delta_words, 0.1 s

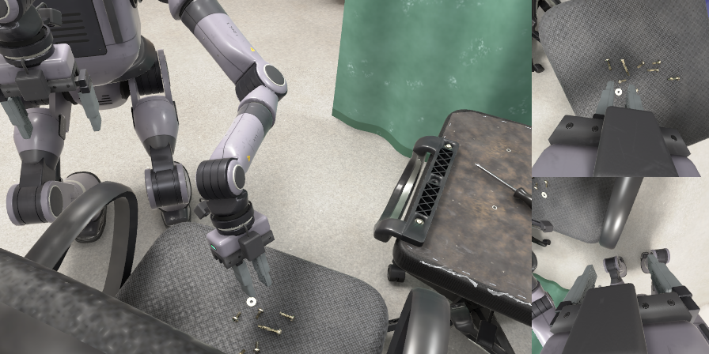R -319 442 528, 0 100 0, -98 0 -18, 94. L -16 680 386, 26 90 -34, -80 0 -60, 24. Camera 1224, 0 73 68, 100 0 0

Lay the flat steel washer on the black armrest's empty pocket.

R right 0 L down 21 near 5 tipnear 1
